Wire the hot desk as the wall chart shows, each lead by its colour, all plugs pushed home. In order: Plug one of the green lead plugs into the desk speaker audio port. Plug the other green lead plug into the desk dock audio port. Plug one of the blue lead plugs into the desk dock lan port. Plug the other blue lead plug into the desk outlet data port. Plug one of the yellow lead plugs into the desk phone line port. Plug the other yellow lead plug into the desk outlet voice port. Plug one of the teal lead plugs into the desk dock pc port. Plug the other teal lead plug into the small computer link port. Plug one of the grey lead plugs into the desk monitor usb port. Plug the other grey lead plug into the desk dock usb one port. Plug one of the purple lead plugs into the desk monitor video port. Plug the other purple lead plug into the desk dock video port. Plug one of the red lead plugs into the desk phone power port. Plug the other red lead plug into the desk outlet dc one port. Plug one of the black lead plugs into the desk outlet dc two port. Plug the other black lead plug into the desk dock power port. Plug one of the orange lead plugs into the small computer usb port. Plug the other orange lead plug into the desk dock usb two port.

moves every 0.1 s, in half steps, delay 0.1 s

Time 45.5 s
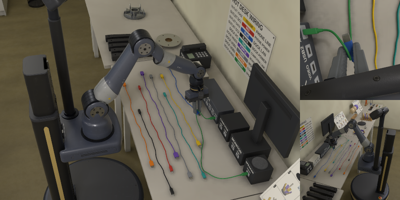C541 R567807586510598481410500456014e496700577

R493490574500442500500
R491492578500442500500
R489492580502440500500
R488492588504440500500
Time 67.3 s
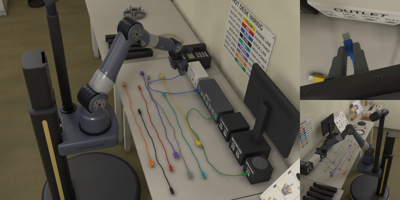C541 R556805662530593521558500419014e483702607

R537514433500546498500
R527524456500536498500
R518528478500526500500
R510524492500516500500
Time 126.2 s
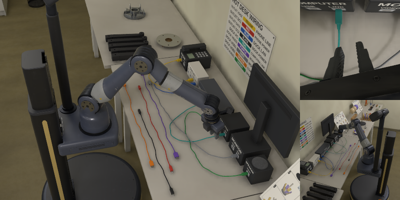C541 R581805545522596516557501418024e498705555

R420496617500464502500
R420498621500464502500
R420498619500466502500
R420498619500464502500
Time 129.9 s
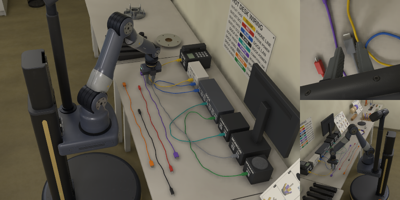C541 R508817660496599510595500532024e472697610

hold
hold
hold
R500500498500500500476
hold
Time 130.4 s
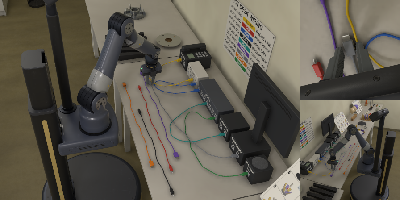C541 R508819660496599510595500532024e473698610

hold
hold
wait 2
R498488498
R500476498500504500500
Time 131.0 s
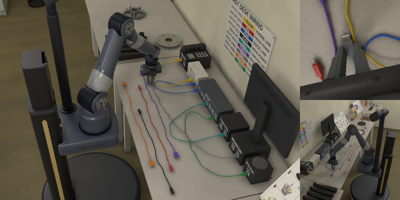C541 R508819660496599510595500532016e473698611

R504458496500510500500
R510448490500516500500
R530450477502526500500
R551460463502538500500
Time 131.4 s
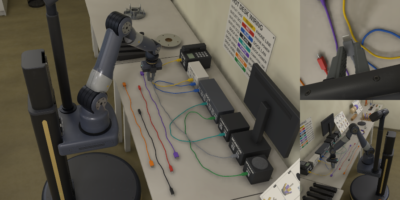C541 R509811659497599510597500525016e470695606

R571474449500550500500
R581484443500556500500
R585492438500558500500
R587496436500560500500
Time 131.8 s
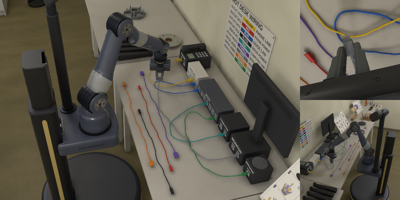C541 R524805649500599511599501490016e473693600

R587498436500560498500
R587498438500560498500
R587498438500558500500
R585500438500558500500
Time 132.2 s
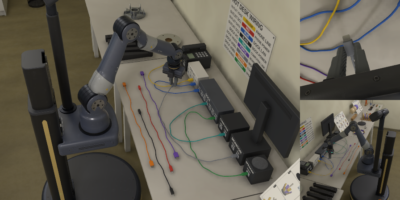C541 R543804636505599510585501447016e481695596

R585504438500558498500
R583506441500558498500
R577512445500554498500
R565518455500546498500
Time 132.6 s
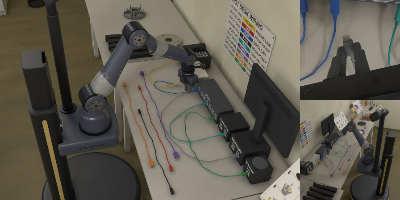C541 R561805623509599507554501416016e491700592

R548524473500536500500
R530528489500524500500
R514524498500514498500
R506516498500506498500
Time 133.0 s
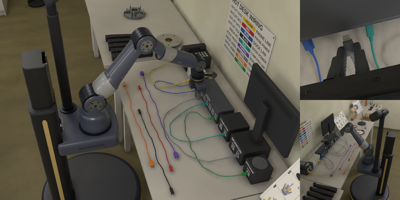C541 R573811616510599504528500404016e499707591

R500506500
R500502500
R498500500500500500500
R498498498
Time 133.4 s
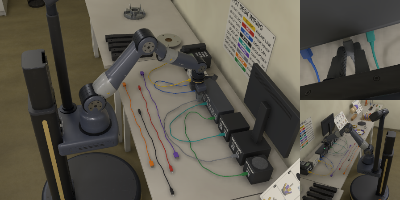C541 R574813617511599503526500403016e500708592

hold
hold
hold
R496498498
hold
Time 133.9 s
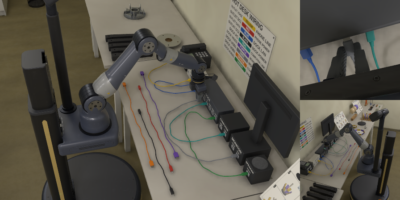C541 R573813616511599503526500403016e500708592

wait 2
R500498500
R504498500500502500500
R504498500
R504498502
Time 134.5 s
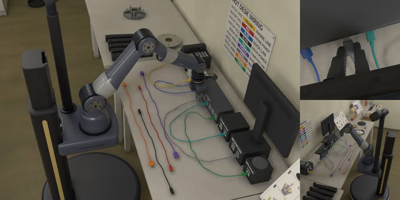C541 R574813617511599503525500403016e500708592

R506496502
R508496502
R510498500
R510498502
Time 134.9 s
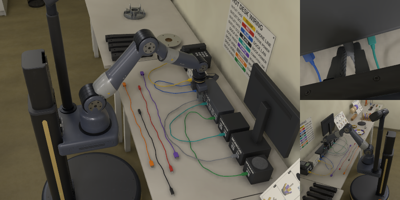C541 R575813617511599503525500403016e501709592

R512498502
R514498504
R518500504
R520500504
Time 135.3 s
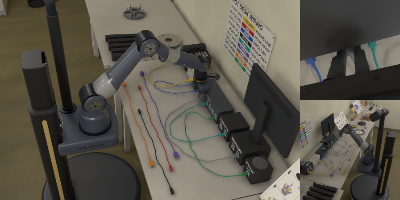C541 R576813617509600502525500403016e502711593

R520500504
R520500504
R500500500500500498500
R502500500502500494500
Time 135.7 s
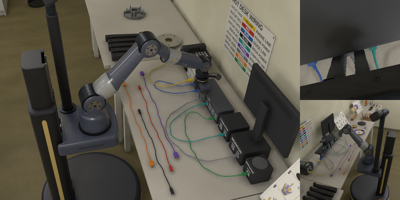C541 R578813618508600502525500403016e504712593

R502500500502500496500
hold
hold
hold
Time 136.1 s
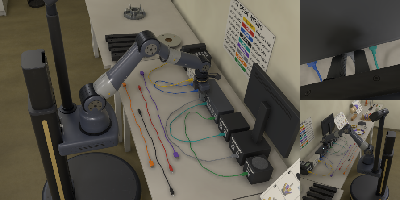C541 R577813618510600502525500403016e503711593

R500500498502502496500
R498500498
hold
R498498498
hold
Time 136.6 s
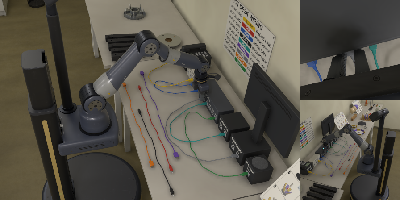C541 R577813618511599503524500403016e502710592

hold
R498498498500500500510
R498498498500500500508
hold
hold
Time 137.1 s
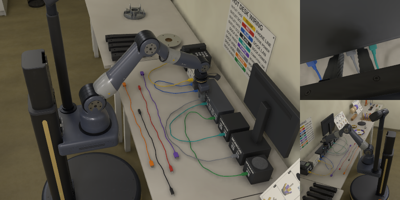C541 R577813617511599503524500403024e502710592

R494494496500502500500
R486484492500506498500
R476474474500516498500
R463466449500528496500
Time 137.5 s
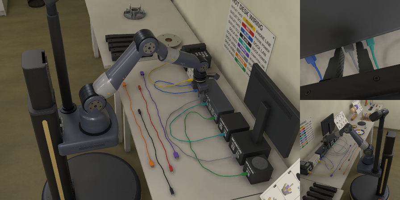C541 R575811616512599503521500402024e501709592

R453468417502540494500
R448476391502550494500
R446486371500558494500
R446492367498560494500
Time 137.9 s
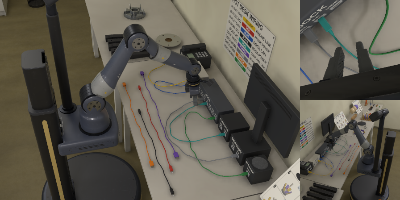C541 R566805597517599499488501401024e490698584

R444494363496560494500
R444498361496560494500
R446500363496560494500
R446500363494560494500
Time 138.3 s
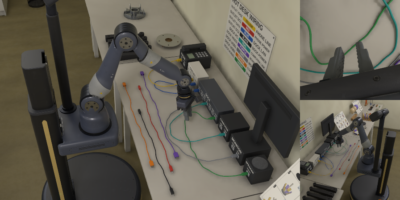C541 R553804567519598489446501416024e480691573

R446502363492562494500
R446506365492560496500
R450512377494556496503
R460518399494552498500
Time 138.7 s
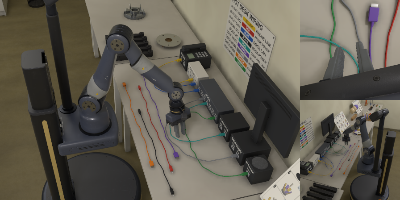C541 R541805539515596477415500448024e475689565

R473522430494542498500
R487522462494526500500
R496514486496514500500
hold
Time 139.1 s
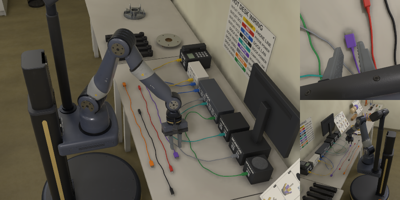C541 R536810526509595471404500472027e477690560

hold
R500500500
hold
hold
hold
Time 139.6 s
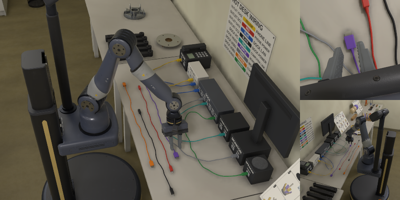C541 R537810526509595470404500473027e478691559

R500500502
hold
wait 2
R500512498
R502526496500502500500
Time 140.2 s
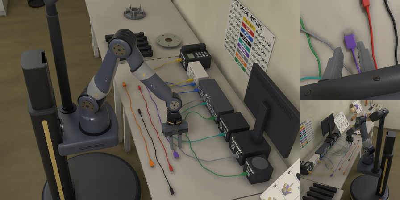C541 R537810526509595470404500473027e478691560

R502534492500504500500
R502534492
R500528492500502500500
R500518494
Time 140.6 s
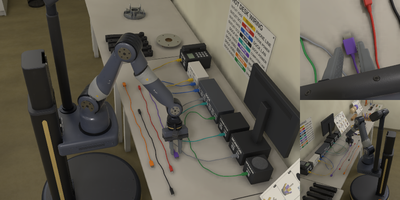C541 R537818525508595470403500475027e483694558

hold
hold
R500500500
hold
R498500500500500500473
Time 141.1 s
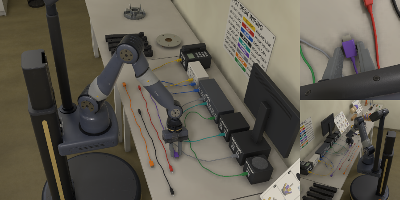C541 R537819524508595470403500475027e485695557

hold
hold
R500498500
hold
